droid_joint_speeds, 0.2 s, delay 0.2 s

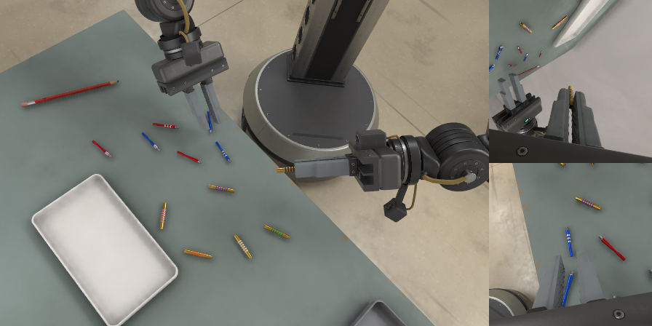R joints 76 78 -67 118 -57 -1 -87, 523 -389 50, 54 40 -74, 60 -80 1, 16. L joints 76 -16 -31 34 -62 0 157, 644 -248 141, 6 -97 -25, 63 -16 76, 6. Torso joints 570. Camera 875 -381 636, -42 9 -90, -4 99 11

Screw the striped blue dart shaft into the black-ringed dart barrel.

[0.01, -0.02, -0.03, -0.02, 0.01, -0.01, 0.00, 0.85, 0.03, 0.00, -0.01, -0.08, -0.01, 0.04, 0.00, 1.00, -0.001]
